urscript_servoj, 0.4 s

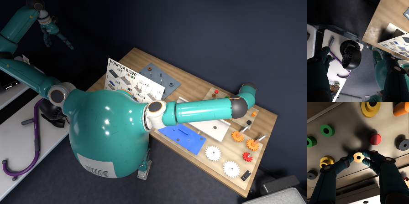R joints 94 103 -119 75 -62 59 -67, 343 -669 869, -2 -3 -100, -68 -73 3, 18, tips 0 -18 145, 12 18 147, -12 18 147. L joints 148 104 -102 104 -61 115 -58, 332 410 1216, -1 -1 -100, 0 -100 1, 126, tips 0 75 145, 12 -74 147, -12 -74 147. Torso joints 465. Base. Camera -321 -329 1876, 51 16 -84, 24 -97 -3
servoj([1.6349, 1.7991, -2.0773, 1.3140, -1.0843, 1.0220, -1.1700]) # right
rq_move(218) # right
set_thumb([0.000, -0.018, 0.145]) # right
set_index([0.012, 0.018, 0.147]) # right
set_middle([-0.012, 0.018, 0.147]) # right
servoj([2.5911, 1.8217, -1.7758, 1.8097, -1.0628, 2.0085, -1.0146]) # left
rq_move(0) # left
set_thumb([0.000, 0.075, 0.145]) # left
set_index([0.012, -0.074, 0.147]) # left
set_middle([-0.012, -0.074, 0.147]) # left
set_torso([0.465])
set_base([0.000, 0.000, 0.0000])

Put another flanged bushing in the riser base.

servoj([1.7156, 1.8547, -2.0178, 1.4301, -1.2079, 1.1166, -1.0422]) # right
rq_move(248) # right
set_thumb([0.000, -0.013, 0.144]) # right
set_index([0.012, 0.012, 0.146]) # right
set_middle([-0.012, 0.013, 0.145]) # right
servoj([2.5905, 1.8217, -1.7763, 1.8089, -1.0633, 2.0082, -1.0158]) # left
